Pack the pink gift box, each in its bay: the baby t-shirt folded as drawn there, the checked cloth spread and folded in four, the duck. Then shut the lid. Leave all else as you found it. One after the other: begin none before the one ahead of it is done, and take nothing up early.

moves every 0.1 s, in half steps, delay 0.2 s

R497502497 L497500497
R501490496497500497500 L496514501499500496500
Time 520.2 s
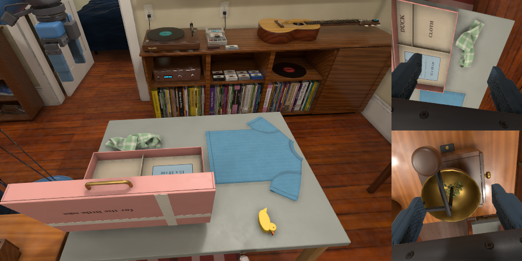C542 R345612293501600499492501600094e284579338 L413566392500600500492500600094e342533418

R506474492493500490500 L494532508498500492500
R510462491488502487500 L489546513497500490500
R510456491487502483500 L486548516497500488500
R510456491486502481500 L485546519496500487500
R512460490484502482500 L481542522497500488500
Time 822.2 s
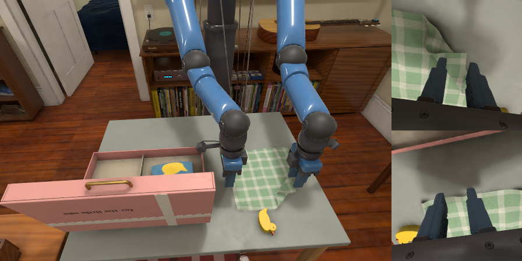C542 R522648360500600494493506600030e496586440 L576650360501600496510496401029e580583442

R523514566496500499500 L504512484483502499500
R524518562494500500500 L504510484485502498500
R523522558492500500500 L504508484485502500500
R518526551491500498500 L504508486487502499500
R514526542491500498500 L504506491489500499500
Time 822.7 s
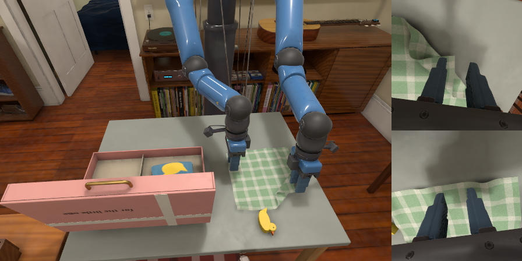C542 R528651378501599488493512599030e494599457 L578653356502598482508482402029e580587446

R508516523 L500502494494500500500
L499502498
R500500500
hold
hold
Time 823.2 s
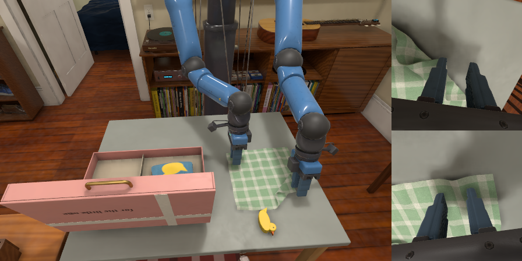C542 R532656387501598482493518598030e492603467 L578654354502597474507474404029e580589448

R500500500 L500500500
R500502500 L500502500
R499504498 L500504500
R499504498 L499504498
R500504500 L499504498
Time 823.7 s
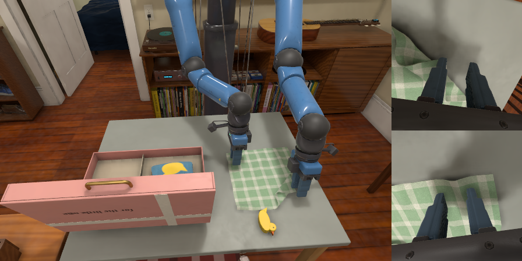C542 R532656387502598483493517598030e492603467 L578654354502597474507474404029e580589448

R500504500 L500504500
R500504500 L500504500
R500502500
R500504500 L499502498
R500504500 L499504498
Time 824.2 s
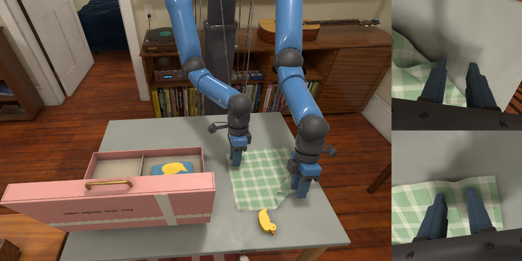C542 R532657386501599483493517598030e492603467 L578656353502597475507474404029e580589447

R500504500 L500504500
L500504500
R500504500 L500504500
L501504498
L501504498
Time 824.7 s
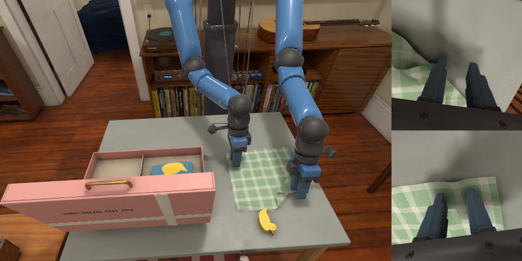C542 R532658386501598483493517598030e492603467 L578657353502597474507474404029e580588447

L499504498
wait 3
L500504500
L500506500
hold
hold
R495506504
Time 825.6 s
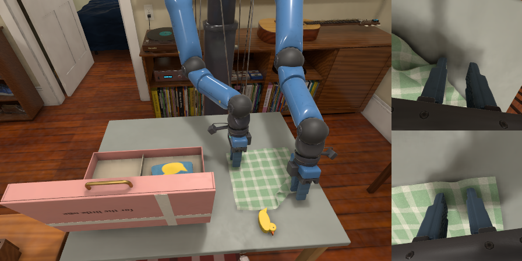C542 R532658386501598483493517598030e493603466 L578658353502597474507474404029e580587446

R492506508
R489506511
R487506512 L499506498
R487508512
R487508512
R487508512
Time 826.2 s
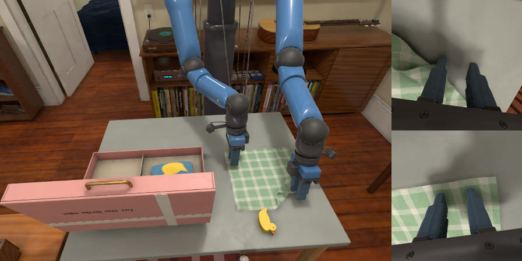C542 R530658388502598483493518598029e491604469 L578658353502597475507475404029e580587446

R487508512
R487510512
R487510514
R487510514
R485510514
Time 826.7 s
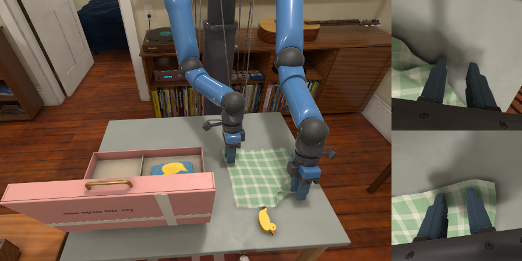C542 R527658391502598482493518598029e489606472 L578658353502597475507475404029e580587446

R485510514
R485510514
R485510514
R485512514 L502506499
R483512515
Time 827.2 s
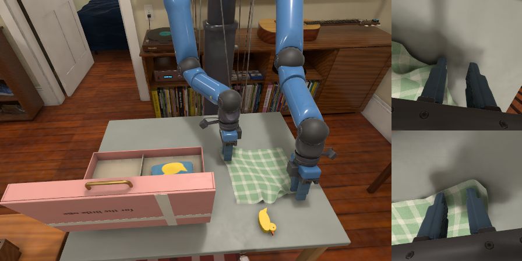C542 R524658394502598482493518598029e487607475 L578658353501597475507475404030e580587446

R483512515
R485510514 L500506500
R487510514
R492510508
hold
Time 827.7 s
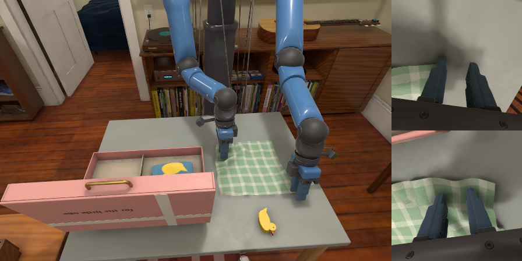C542 R521658396502598482493518598029e485608478 L578658352502597474507474404029e580587446

hold
R498488501502500501500 L501496502
R498468494505500503500 L499488504504500499500
R500466479504498501500 L498484507506500500500
R502480468506498500500 L498484509508500500500
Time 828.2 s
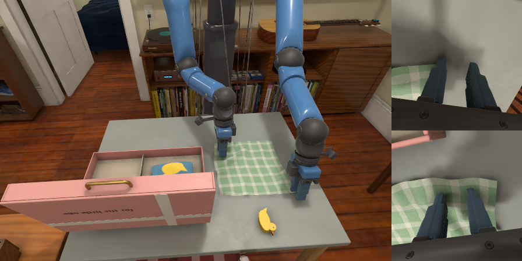C542 R520657398501599483493517598030e485608479 L578658353502597475507475404029e580588446

R502488454506500500500 L497490511510500499500
R501490437506500500500 L495494512511500501500
R499494423509500502500 L493498512511500501500
R500496417509500502500 L493498512513500501500
R501496421506500500500 L494500514513500501500
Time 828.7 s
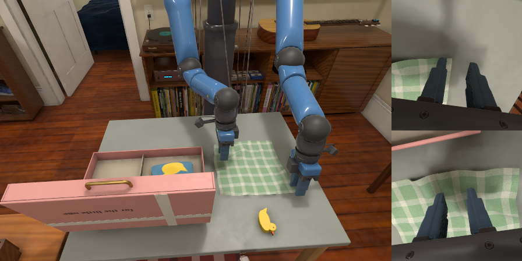C542 R520652387501599489492511599030e489604466 L578654355502598483507482402029e580586445

R501500429506500500500 L494500514513500501500
R502510439506500500500 L494502516511500501500
R501518446506502500500 L494508514511500501500
R501526452504500501500 L494514514511500501500
R501526458504500499500 L494512510508500500500
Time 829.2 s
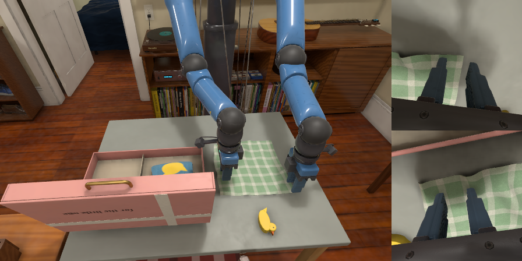C542 R521652366500600497492503600030e494590444 L576655359501600494507494400029e579583442

R500516477502500499500 L498510507504500501500
hold
L501498502
hold
hold
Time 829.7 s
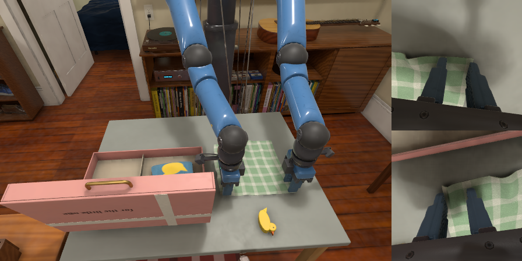C542 R521657358500600500492500600030e497577431 L575658361500600500507500400029e579580439

hold
R500502500 L500500500
hold
R501500502
hold
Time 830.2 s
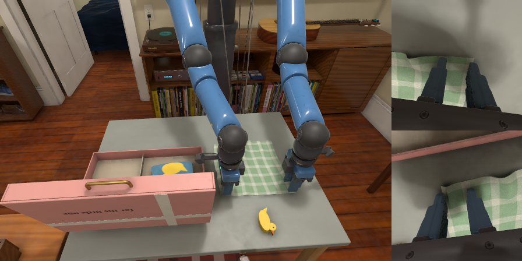C542 R521657358500600500492500600030e497577431 L575657361500600500507500400029e579580439

hold
hold
R498502501 L500502500
R498504501
R500506500 L500502500
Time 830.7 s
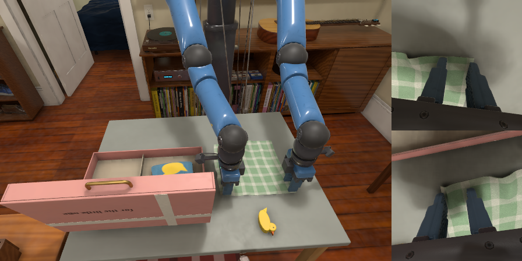C542 R521657358500600500492500600030e497577431 L575657361500600500507500400029e579581439

R500506500 L500502500
R501506502 L500502500
R500506500 L500502500
R500506500 L500502500
R501508502 L500502500
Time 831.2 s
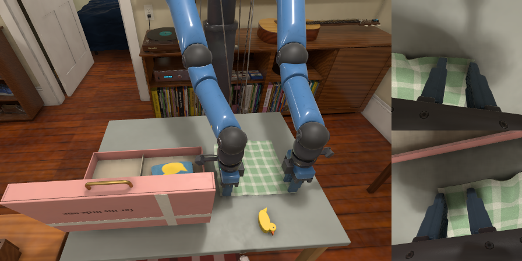C542 R521659358500600500492500600030e497577431 L575658361500600500507500400029e579580439

L500504500
R501506502
L500504500
L500504500
L500504500
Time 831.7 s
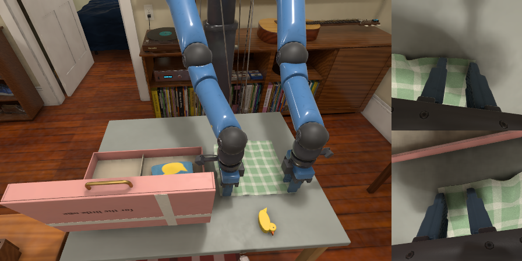C542 R521659358500600500492500600030e497576430 L575659361500600499507499400029e579580439

L499504498
hold
L500504500
R499506502502500499496 L500506500500500500496
R499506504 L501506502
R500506506500500500492 L501506504500500500492
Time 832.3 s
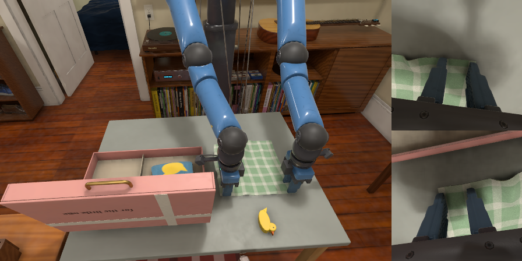C542 R521659358500600500492500600030e497576430 L575659361500600499507499400029e579579438

R500506506 L500506506
R500506506502500501496 L500506506500500500496
R498508509 L500506506
R498508509500500500495 L500506506502500499495
R498508509 L500506508
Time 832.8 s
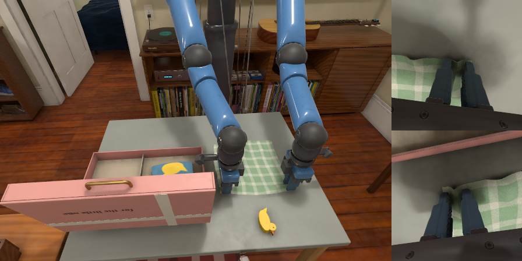C542 R521659359500600500493500600018e497577431 L575659362500600499507499400018e579581440

R498508509502500499497 L500508506500500500497
R498510509 L500508506
R498510507502500501497 L500508506502500499497
R498510509 L500508508
R500508508502500499495 L500506506500500500495
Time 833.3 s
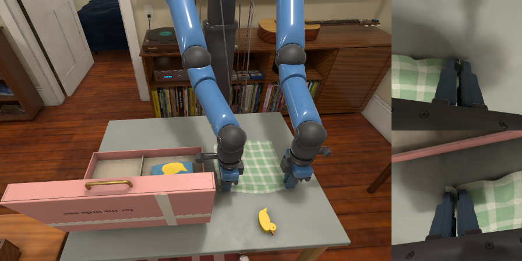C542 R521659360500600499493501600010e497580433 L575659363500600499507499400009e579582441

R498510509 L500508506
R498510509 L500508506
hold
R499508504 L501506504
R499508504
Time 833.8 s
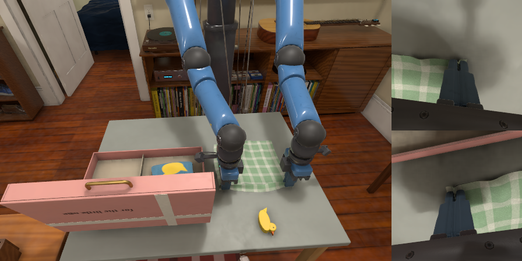C542 R520659361500600499493501600002e496581435 L574659364500600499507499400002e579584443

hold
R499510504
hold
hold
R499504504 L501500504502500501500
R500496506 L499492504504502501500
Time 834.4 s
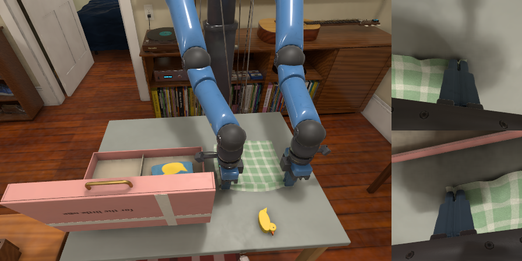C542 R520659361500600500493500600002e496581435 L574659364500600499507499400002e579584443

R500490506498500501500 L499486504500502500500
R500484508496500501500 L500480506496500499500
R499480513494500500500 L499480513494500500500
R499478517492500500500 L499480517494500500500
R497480519492500500500 L498480521491500498500
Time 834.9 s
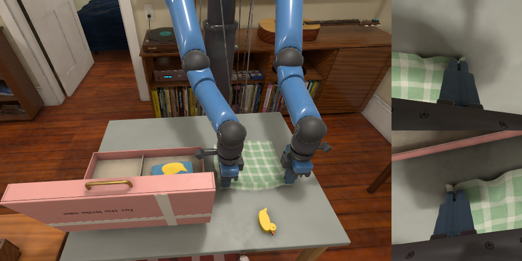C542 R520657362500600499493501600002e496584438 L575657365500600499507499400002e579587445

R499480519491500498500 L499480519491500498500
R499480519491500498500 L499480519492500500500
R499480519489500499500 L499480519489500499500
R498480521487500499500 L498480521487500499500
R498480521487500499500 L498480521487500499500
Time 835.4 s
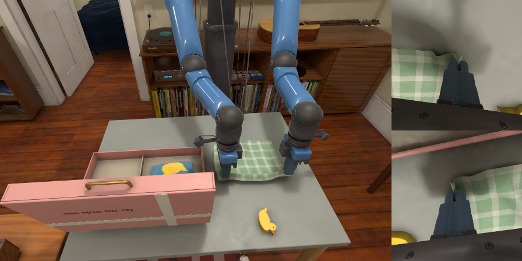C542 R520651367501599489493511599002e493593448 L574651371501599490507490401002e579595455

R498482521487500499500 L498482521487500499500
R500484521487500499500 L498484523487500499500
R500486523487500499500 L498486523487500499500
R498488523487500499500 L498488523487500499500
R498490521487500499500 L498490523487500499500
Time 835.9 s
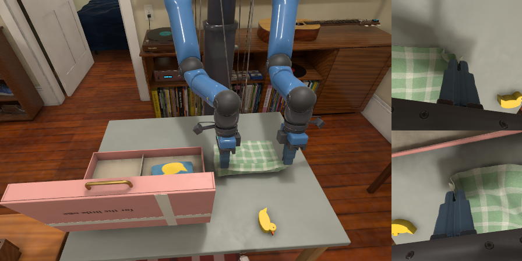C542 R520646373501598479493521597002e490600459 L574646376501598479507479402002e579602467

R498492523487500499500 L498490523485500498500
R500492523487500499500 L498492523485500498500
R498494523485500498500 L499494525487500499500
R498496523485498498500 L499496525487500499500
R499498525487498499500 L499498525485500500500
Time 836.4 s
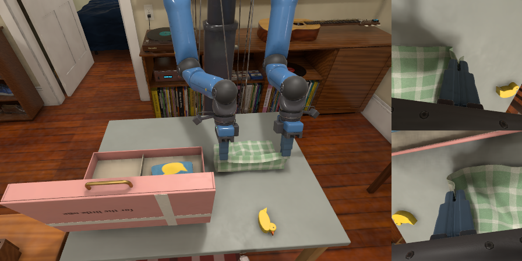C542 R519643380502594466493534594002e487605470 L573643383503594465506465406002e580607480

R499500525487500499500 L497502528485500500500
R497506526485500500500 L497506528487500497500
R499510525485500500500 L499510527487500497500
R499512525487500497500 L497512528487500499500
R499514525487500497500 L497514526487500499500
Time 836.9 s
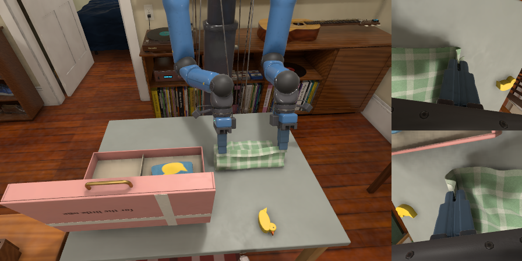C542 R519644387503589454493546588002e483609482 L573643391504589454506454412002e581610493

R499516525487500499500 L499516525487500499500
R498516523487500499500 L499516525487500499500
R498516521489500499500 L498516523489500499500
R498516521491500498500 L498516521489500499500
R498516521492500500500 L500518521492500500500
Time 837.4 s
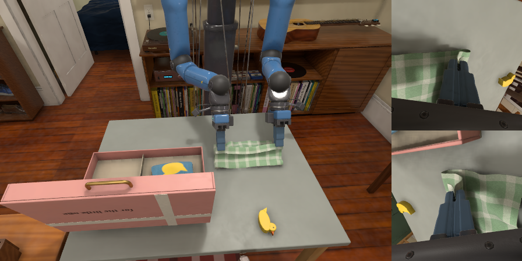C542 R518648393504583444493556583002e477611494 L572647397504583445506445417002e583611508

R500518521492500500500 L500518521492500500500
R499518519491500498500 L499516519492500500500
R499516519491500498500 L499516519492500500500
R499514517492500500500 L499516519494500500500
R499514517494500500500 L499514517494500500500
